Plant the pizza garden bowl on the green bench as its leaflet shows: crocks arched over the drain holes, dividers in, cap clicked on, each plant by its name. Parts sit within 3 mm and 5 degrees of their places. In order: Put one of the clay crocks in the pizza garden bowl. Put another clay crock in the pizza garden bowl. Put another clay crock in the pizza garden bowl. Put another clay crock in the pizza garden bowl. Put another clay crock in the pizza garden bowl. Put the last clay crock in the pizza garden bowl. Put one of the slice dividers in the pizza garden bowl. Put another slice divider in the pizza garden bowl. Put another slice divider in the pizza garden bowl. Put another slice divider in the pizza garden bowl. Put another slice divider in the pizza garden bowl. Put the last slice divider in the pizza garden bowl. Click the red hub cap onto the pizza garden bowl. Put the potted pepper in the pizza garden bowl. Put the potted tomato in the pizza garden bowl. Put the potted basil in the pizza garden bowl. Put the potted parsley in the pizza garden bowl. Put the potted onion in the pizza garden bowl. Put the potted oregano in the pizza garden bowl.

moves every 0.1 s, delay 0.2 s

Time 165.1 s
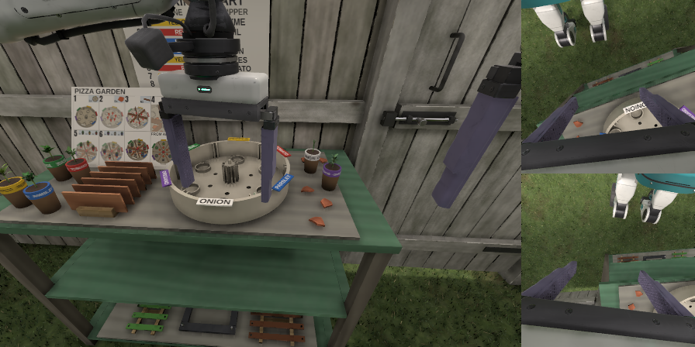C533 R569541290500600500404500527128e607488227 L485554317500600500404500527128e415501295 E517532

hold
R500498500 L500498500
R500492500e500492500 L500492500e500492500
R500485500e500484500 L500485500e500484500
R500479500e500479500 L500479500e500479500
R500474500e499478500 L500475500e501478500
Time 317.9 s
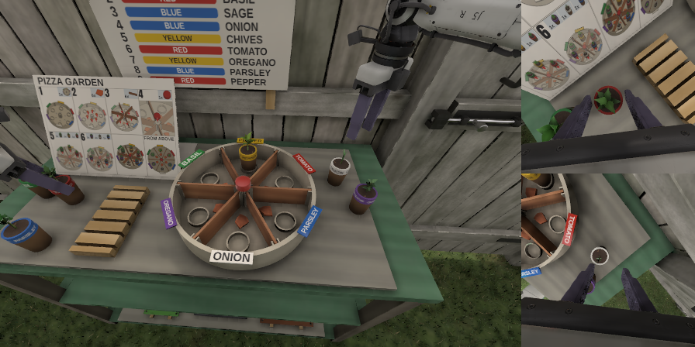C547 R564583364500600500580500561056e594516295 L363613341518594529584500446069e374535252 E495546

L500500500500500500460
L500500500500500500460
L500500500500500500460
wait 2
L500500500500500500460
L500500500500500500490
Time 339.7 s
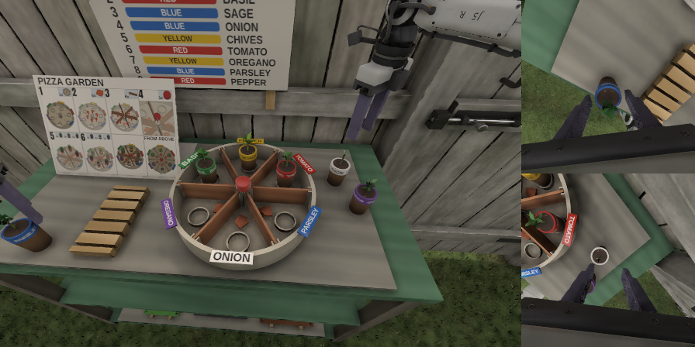C547 R564584364500600500580500561056e594516295 L362612305508599488579500561069e369530240 E495546

hold
L500500500500500500460
L500500500500500500460
L500500500500500500460
hold
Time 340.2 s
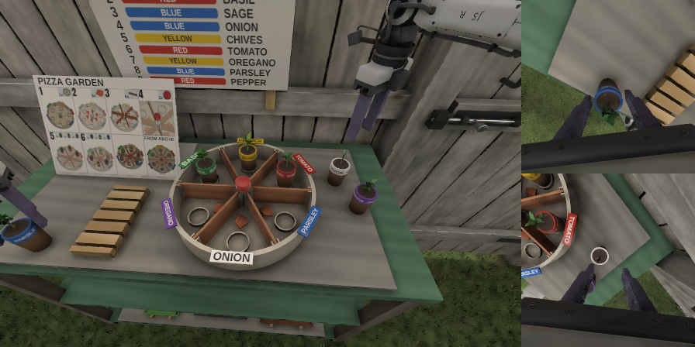C547 R564584364500600500580500561056e594516295 L362614305508599489579500561069e369530240 E495546

L500500500500500500460
L500500500500500500490
L500500500500500500490
L500500500500500500490
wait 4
L500485500
L502471501
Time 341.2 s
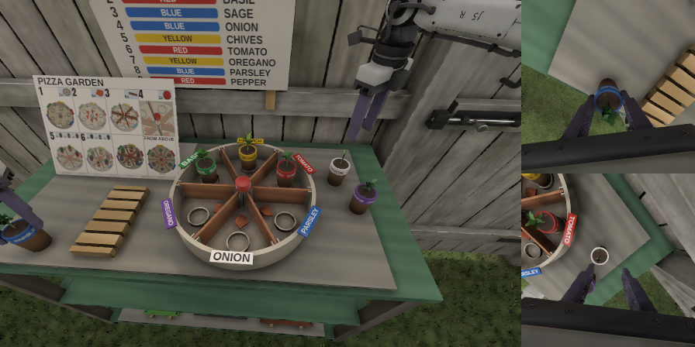C547 R564584364500600500580500561056e594516295 L362614305508599489579500561053e369530240 E495546

L511461501e500487495
L522459501e501485497
L535464503e502488500
L544472504e503490503
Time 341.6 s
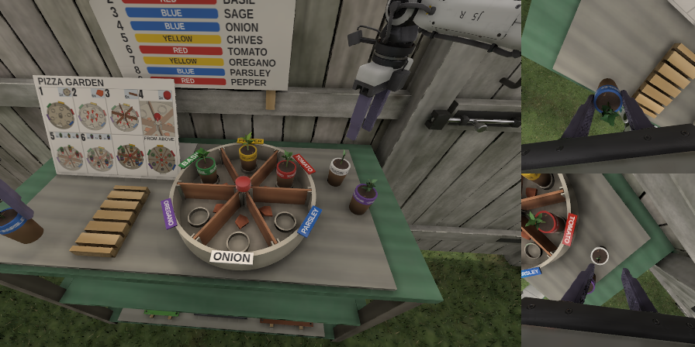C547 R564584364500600500580500561056e594516295 L367599305508599489579500561053e369526238 E495546

L550480504e505488507
L553486504
L554491504
L555494504
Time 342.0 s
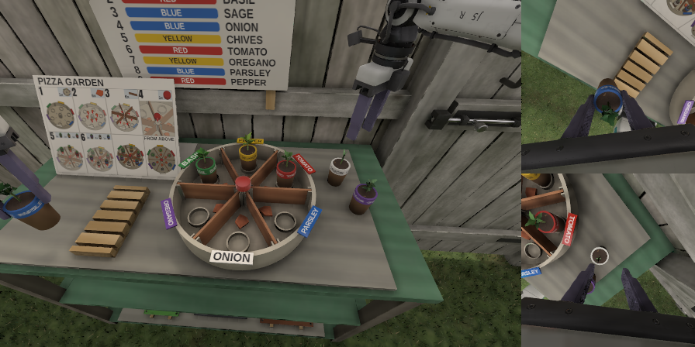C547 R564584364500600500580500561056e594516295 L388589307508599489579501561053e371521241 E495546

L555496504
L555497505
L555498505e516488523
L555498504e519487525
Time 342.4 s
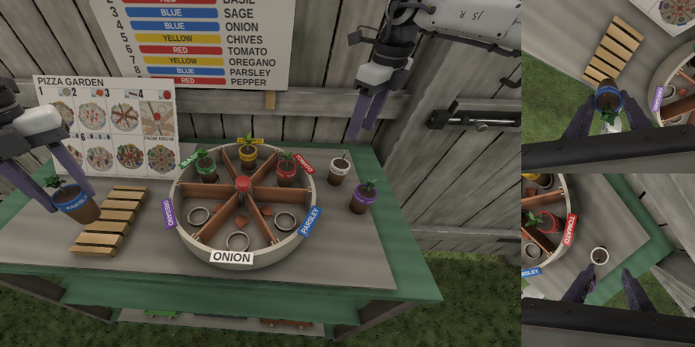C547 R564583364500600500580500561056e594516295 L415587310508599489579501561053e375517249 E495546

L555497504e521489525
L555498504e524491527
L555498505e527491527
L555498505e530491527
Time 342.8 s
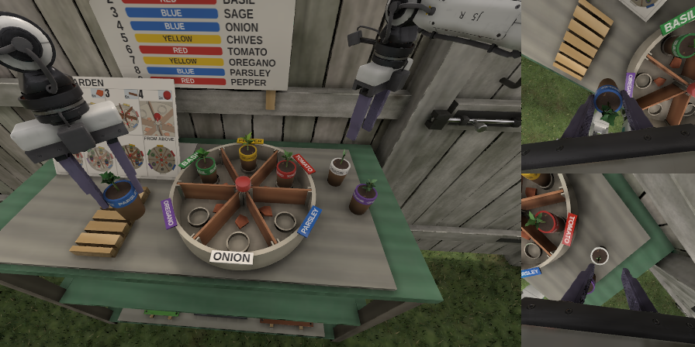C547 R564584364500600500580500561056e594516295 L436586312508599489579501561053e385512261 E495546

L555498504
L554498504
L554498505
L555498505
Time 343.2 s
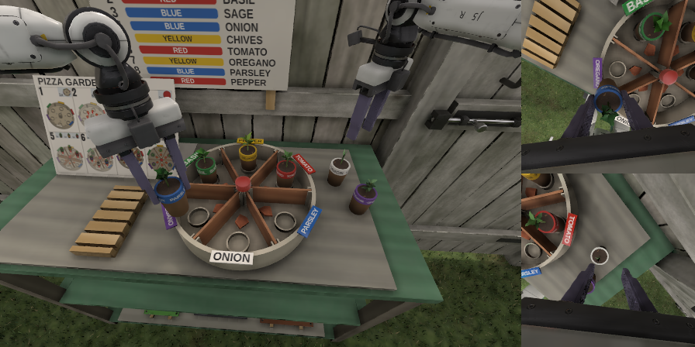C547 R564584364500600500580500561056e594516295 L463586315508599489579501561053e399509273 E495546

L555498505
L555499504
L555502504
L554505505
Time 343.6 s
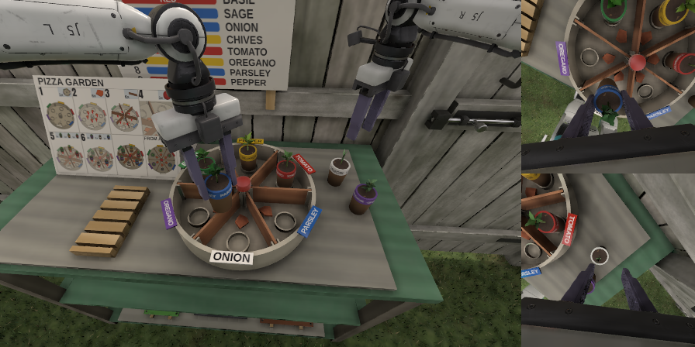C547 R564584364500600500580500561056e594516295 L488585317508599488579501561053e418508283 E495546

L552511505e548505510
L550517504e546510508
L540526503
L528532503
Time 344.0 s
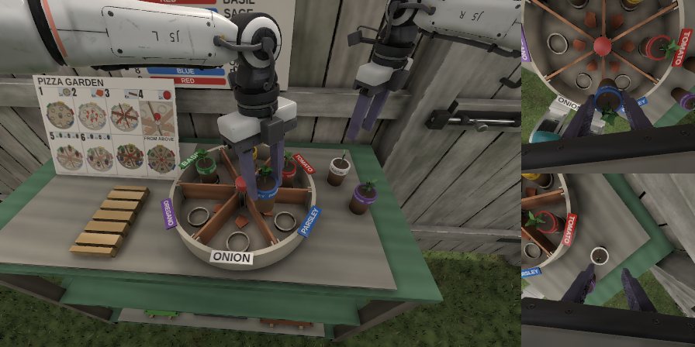C547 R564584364500600500580500561056e594516295 L508590319508599488579501561053e439511288 E495546

L515531502
L506525501
L501514501
hold
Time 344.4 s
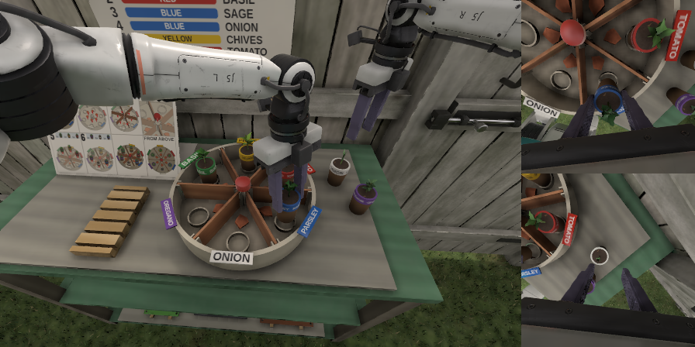C547 R564584364500600500580500561056e594516295 L516603319508599489579500561053e447519290 E495546

hold
hold
L499506500
L499512500
L500513500
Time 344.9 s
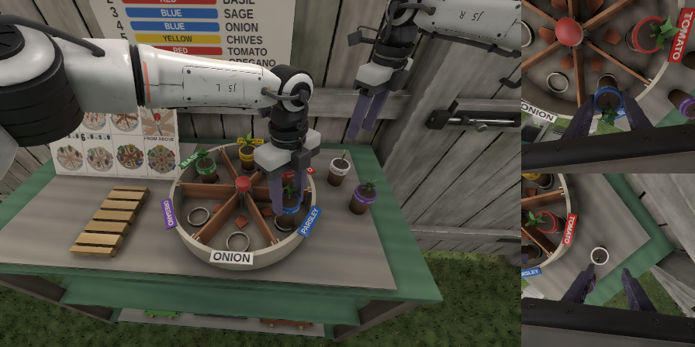C547 R564584364500600500580500561056e594516295 L516605320508599489579500561053e447520291 E495546

L501511500
hold
hold
L499500500
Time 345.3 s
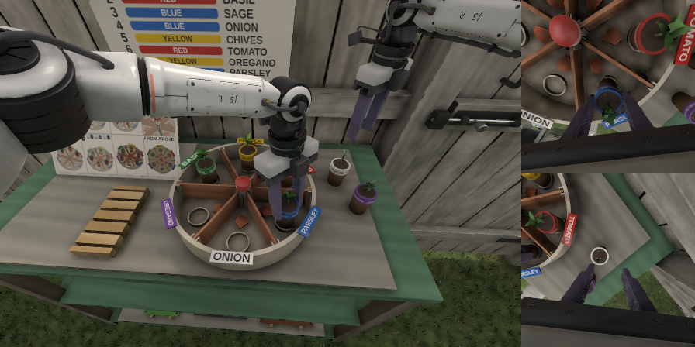C547 R564584364500600500580500561056e594516295 L516609320508599489579500561053e448523291 E495546

hold
hold
hold
L500500500500500500516
